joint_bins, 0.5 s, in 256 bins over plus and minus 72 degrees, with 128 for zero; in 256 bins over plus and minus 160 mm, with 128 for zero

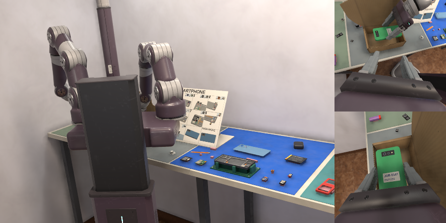R joints -28 24 54 78 -61 -22 -145, 457 106 114, 32 54 -78, 85 -52 -1, 71. L joints 44 11 28 127 -111 -49 -162, 335 237 221, 41 -59 -70, -82 -57 0, 60. Torso joints 806. Base. Camera -1384 -420 716, 95 16 -28, 14 -99 -10

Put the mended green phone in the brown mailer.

126 134 123 124 125 130 133 151 128 128 128 128 128 128 128 164 128 128 128 128
